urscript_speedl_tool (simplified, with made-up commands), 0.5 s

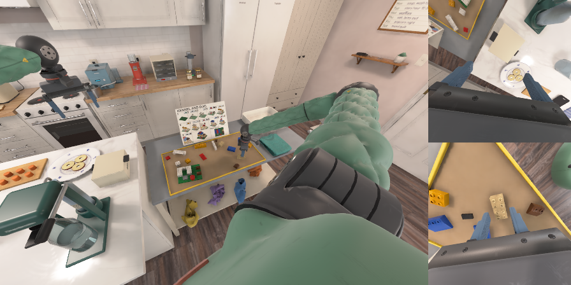R 212 779 714, 0 100 0, -18 0 -98, 43. L -564 315 534, 0 100 0, -71 0 -70, 110. Camera 848, 0 69 73, 100 0 0

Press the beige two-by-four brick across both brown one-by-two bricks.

right: speedl(in_tool([-0.001, -0.001, 0.048, 0.00, 0.00, 0.00]), a=5)
right: rq_move(155)
left: speedl(in_tool([0.000, 0.000, 0.000, 0.00, 0.00, 0.00]), a=5)
left: rq_move(0)
